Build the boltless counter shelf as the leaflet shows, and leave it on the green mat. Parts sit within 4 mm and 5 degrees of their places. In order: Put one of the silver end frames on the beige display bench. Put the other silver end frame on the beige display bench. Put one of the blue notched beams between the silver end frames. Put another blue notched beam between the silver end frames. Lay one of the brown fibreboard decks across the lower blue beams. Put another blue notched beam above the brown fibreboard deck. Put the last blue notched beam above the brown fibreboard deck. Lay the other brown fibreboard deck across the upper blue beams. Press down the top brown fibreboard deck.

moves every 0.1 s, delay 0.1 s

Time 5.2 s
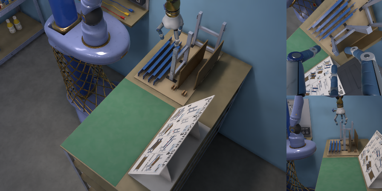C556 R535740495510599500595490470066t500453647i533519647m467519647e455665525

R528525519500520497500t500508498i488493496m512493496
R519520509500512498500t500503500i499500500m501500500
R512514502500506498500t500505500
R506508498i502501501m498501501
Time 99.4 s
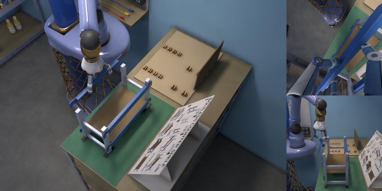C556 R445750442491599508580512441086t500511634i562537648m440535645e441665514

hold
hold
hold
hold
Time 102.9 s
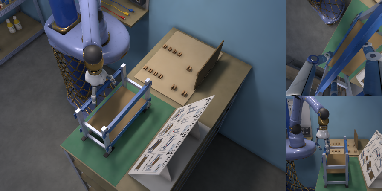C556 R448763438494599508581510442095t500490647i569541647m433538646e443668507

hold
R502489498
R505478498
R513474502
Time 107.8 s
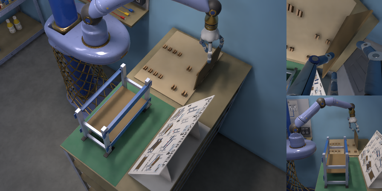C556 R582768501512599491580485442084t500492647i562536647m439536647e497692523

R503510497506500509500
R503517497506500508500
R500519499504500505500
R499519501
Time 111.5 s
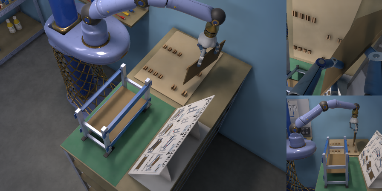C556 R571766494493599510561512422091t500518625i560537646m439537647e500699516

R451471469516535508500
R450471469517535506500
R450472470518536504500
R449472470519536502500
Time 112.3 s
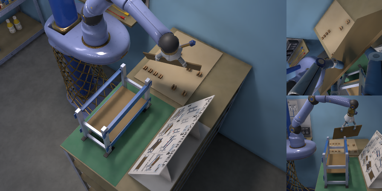C556 R530742472522581554472558424091t500519625i560537646m439537647e469680500

R447471475515535491500
R446475476514535490500
R444480476512534489500
R443486476510534487500
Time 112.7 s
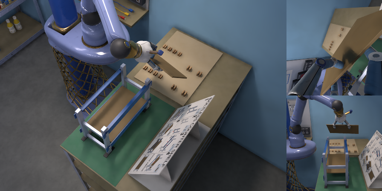C556 R509730462559564548451577459091t500518625i560537646m439537647e450671505

R442491477508533486500
R442496477506533486500
R442499477504532485500
R443502477502533484500
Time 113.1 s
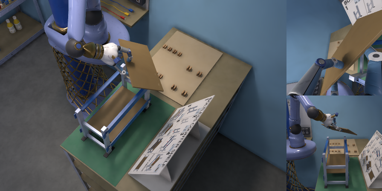C556 R486727451588545517456590491091t500518625i560537646m439537647e437666513

R445505477500533484500
R452511478498533484500
R460517478497532485500
R472521481496528487500
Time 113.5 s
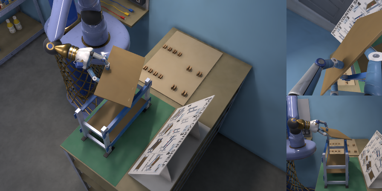C556 R464729440593522472479598506091t500519625i560537646m439537647e431665516

R482523484496523490500
R491522488496517493500
R498518492497511496500
R501510497499505498500
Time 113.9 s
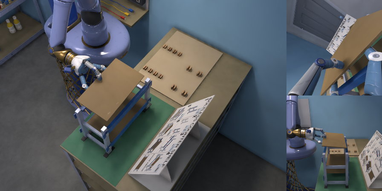C556 R456738433582507443494600504091t500518625i560537646m439537647e429667510

hold
hold
hold
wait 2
R501500500499500499500
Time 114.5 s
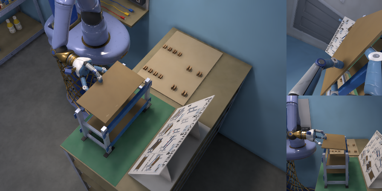C556 R457739433581507441495600504091t500518625i560537646m439537647e429668508

hold
hold
R500499501
hold
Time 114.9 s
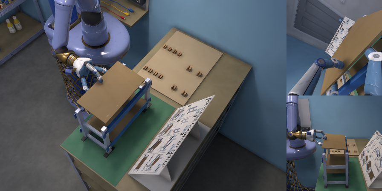C556 R457740433581506441495600503091t500518625i560537646m439537647e429668507

hold
hold
hold
hold
hold
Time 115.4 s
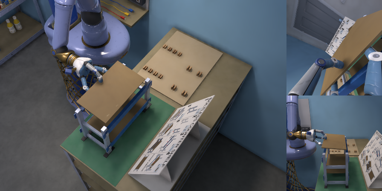C556 R457740433581506441495600503091t500518625i560537646m439537647e429668507

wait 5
R501505499500500501500
R503510498
R504513498500499503500
R505513499500499504500
R503510500
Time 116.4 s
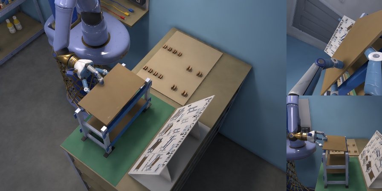C556 R458743432581508442493600503091t500519625i560537646m439537647e429669505

R502506501
R501503501
hold
hold
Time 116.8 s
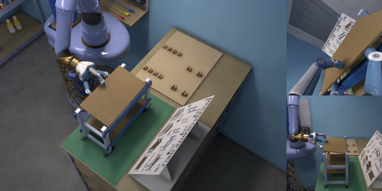C556 R459747432581510442491600504091t500518625i560537646m439537647e429670503

hold
Rt500501499i502497500m501494501
Rt500500499i503496500
Ri502496501
Ri501495501m501495501
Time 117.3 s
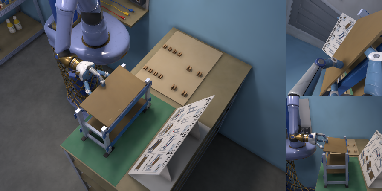C556 R459747432581510442491600504090t500517626i561537646m439536647e429670503

Rt500503497
Rt500505495
Rt500493508
Ri501496501
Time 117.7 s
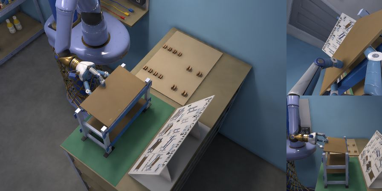C556 R459747432581510442491600504091t500517626i562537647m439536647e429670503

hold
Rt500492507i501497500
Rt500491507i501497500
Rt500491507i502497500
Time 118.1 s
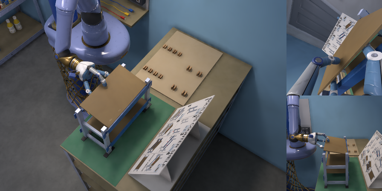C556 R459746432581509442491600503082t500507636i563534647m440532648e429670503

Rt500491506
Rt500492505i501497500
Ri501497500
Rt500496502i501497500
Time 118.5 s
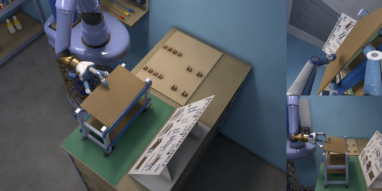C556 R459746432581509442491600504080t500496644i564533647m440532648e429670503

Rt500497502i502497500
R500500500500500501500
Ri501497500
Rt500498501i501497500
Rt500498501i501497500
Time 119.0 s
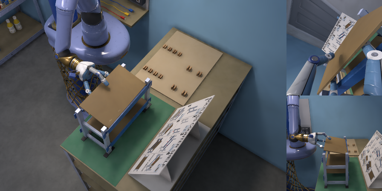C556 R459747432581510442490599504083t500492646i566532647m440532648e429670503

R501499501i501497500
R502499503t500499501i502497500
Rt500499501
Rt500499501i501497500
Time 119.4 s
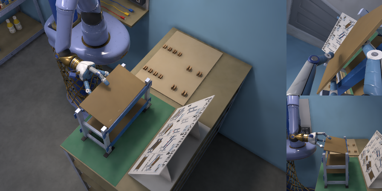C556 R460746433581510442490599504085t500491647i567530647m440532648e429670503

Rt500499501i501497500
R500500500t500499501i501497500
Rt500498501i501497500
Rt500498501i501497500
Rt500498501i501497500
Ri501497500
Rt500499501i501497500
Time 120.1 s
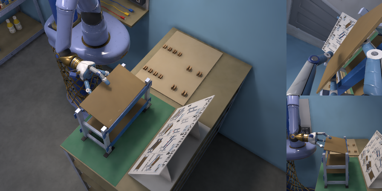C556 R460747433581510442490599504088t500487649i570528647m440532648e429670503

Rt500499501i501497500
Rt500499501i502497500
R500500500501500501500t500501500
R502504499505499505500t500501500i501497500
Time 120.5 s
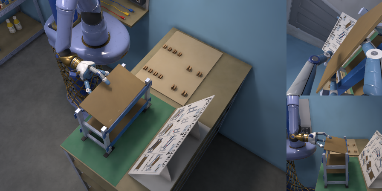C556 R460747433581510442490599504090t500486651i572527647m440532648e429670503

R504507499510499509500i501497500
R505506499512500513500i501497500
R503502500511500515500i501497500
R500499500510500515500i501497500
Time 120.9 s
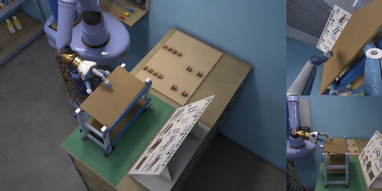C556 R461750433579529445477596517090t500487650i574525646m440531648e431667509

R497498501508500513500
R490496506505500508500i501497500
R484495511502500504500i501497500
R484496512i501497500
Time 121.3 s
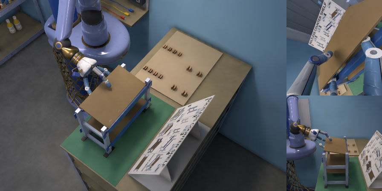C556 R458749434573545449464589526090t500487650i575523646m440531648e432664519

R488498510i501497500
R493499505500500500500i501497500
R495499502i501497500
R495498499500501500500i501497500
